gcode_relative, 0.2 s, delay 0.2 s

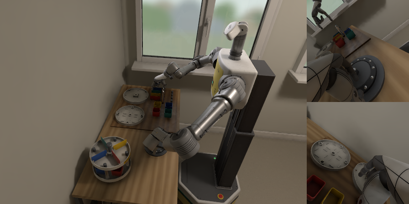R 509 -292 197, 0 0 -100, 100 1 0, 58, tips 10 0 134, 16 102 136, 6 47 80, -11 43 72. L 471 220 35, 0 -5 -100, 2 100 -5, 12, tips 16 -31 122, 18 -71 124, 7 -47 80, -11 -43 71. Base. Camera 394 1145 1129, 9 -80 -59, -99 -12 2

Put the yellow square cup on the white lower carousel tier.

T1 G91 G1 X0.0 Y0.0 Z0.0 A0.0 B0.0 C0.0 S54.2
T1 M100 (thumb) 0.1 4.4 0.7
T1 M100 (index) -0.2 -3.1 0.6
T2 G91 G1 X-2.8 Y22.2 Z14.7 A-0.9 B-0.9 C6.2 S11.8
